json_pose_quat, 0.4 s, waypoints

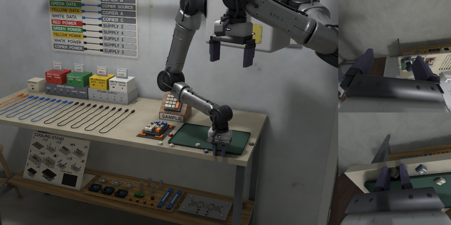R 114 -34 15, 0 0 -100, 33 -94 0, 25. L 523 225 538, 0 0 -100, 0 -100 0, 94. Base. Camera 1516 783 800, -74 -58 -35, -62 79 1
{"right": {"position": [0.114, -0.034, 0.015], "rotation": [0.001, -0.986, -0.166, 0.001], "gripper": 0.025}, "left": {"position": [0.523, 0.225, 0.538], "rotation": [0.000, -1.000, 0.000, 0.000], "gripper": 0.094}, "base": [0.000, 0.000, 0.000]}

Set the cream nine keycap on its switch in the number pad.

{"right": {"position": [0.113, -0.050, 0.046], "rotation": [0.000, -0.994, -0.113, 0.000], "gripper": 0.022}}
